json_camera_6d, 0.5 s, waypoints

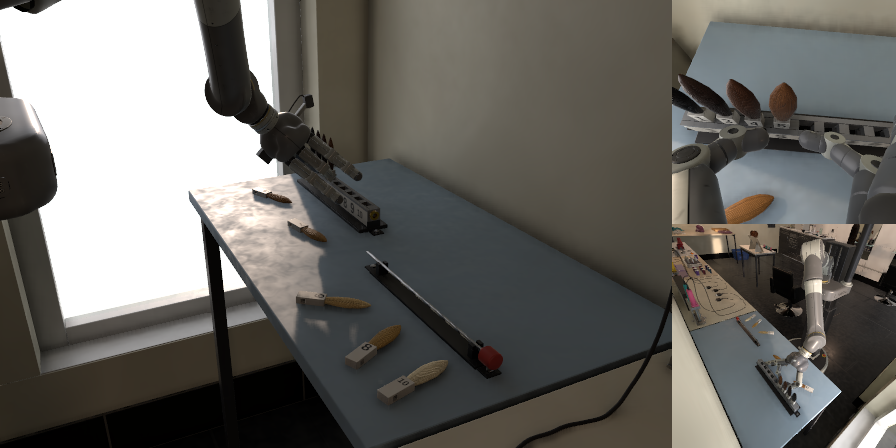R -26 -112 1351, 63 52 57, 45 35 -82, 33, tips 0 -29 158, 30 124 157, 0 27 160, -30 124 157. Camera 500, -2 -92 -40
{"arm": {"position": [-0.026, -0.112, 1.351], "rotation": [0.632, -0.775, 0.017, 0.454, 0.352, -0.818], "gripper": 0.033, "thumb": [0.000, -0.029, 0.158], "index": [0.030, 0.124, 0.157], "middle": [0.000, 0.027, 0.160], "ring": [-0.030, 0.124, 0.157]}}

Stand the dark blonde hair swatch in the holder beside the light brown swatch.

{"arm": {"position": [-0.073, -0.129, 1.319], "rotation": [0.767, -0.641, -0.026, 0.422, 0.536, -0.731], "gripper": 0.042, "thumb": [0.000, -0.034, 0.158], "index": [0.030, 0.124, 0.157], "middle": [0.000, 0.032, 0.160], "ring": [-0.030, 0.124, 0.158]}}
